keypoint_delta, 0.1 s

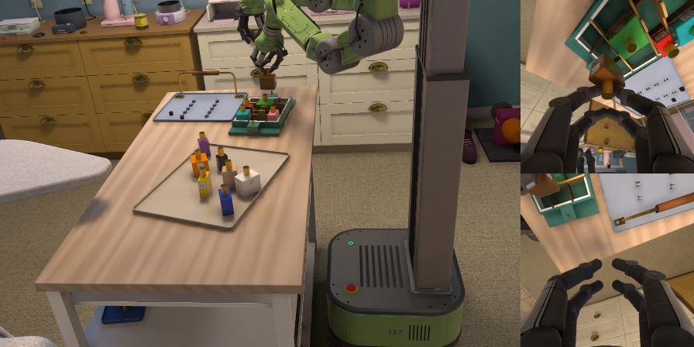R -76 563 1990, 0 100 0, -88 1 47, 14, tips 18 -15 146, 18 15 147, -18 15 146, -18 -15 146. L -43 612 1806, -24 89 38, -85 0 -53, 11, tips 18 13 146, 18 -13 146, -18 -5 143, -18 6 143. Base. Camera 768, -5 49 87, 100 9 0

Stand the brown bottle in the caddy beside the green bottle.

R500500500504500497496500502t500500500i500500500m500500500r500500500 L500525503510499508493499496t500485493i500521491m500513494r500487493 B500500500
